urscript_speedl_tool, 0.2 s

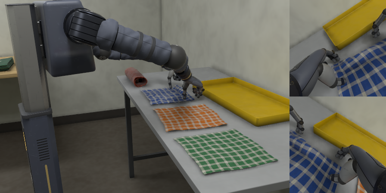R 224 509 1503, -8 98 21, 93 0 37, 59, tips 15 9 124, 25 82 126, 6 84 125, -10 41 63, -22 40 57. L 170 509 1693, 4 98 -22, -98 0 -18, 60, tips 15 -9 124, 24 -83 125, 6 -84 125, -10 -41 63, -22 -39 57. Base. Camera 530, -1 32 95, 100 4 0

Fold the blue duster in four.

speedl(in_tool([0.009, 0.007, -0.053, 0.00, 0.00, 0.00]), a=5) # right
rq_move(94) # right
set_thumb([0.000, 0.000, 0.000]) # right
set_index([0.000, 0.000, 0.000]) # right
set_middle([0.000, 0.000, 0.000]) # right
set_ring([0.000, 0.000, 0.000]) # right
set_little([0.000, 0.000, 0.000]) # right
speedl(in_tool([0.009, -0.007, -0.054, 0.00, 0.00, 0.00]), a=5) # left
rq_move(94) # left
set_thumb([0.000, 0.000, 0.000]) # left
set_index([0.005, 0.001, 0.000]) # left
set_middle([0.000, 0.000, 0.000]) # left
set_ring([0.000, 0.000, 0.000]) # left
set_little([0.000, 0.000, 0.000]) # left
set_base([0.000, 0.000, 0.00])
